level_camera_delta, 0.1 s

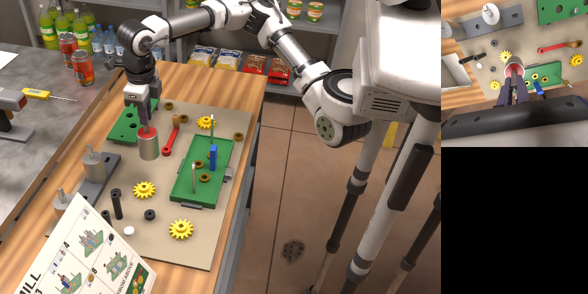R -171 683 836, 0 100 1, 22 -1 97, 11. Base. Camera 938, 2 68 73, 100 -3 0

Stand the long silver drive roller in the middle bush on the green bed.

R558512525500500499490 B500500500
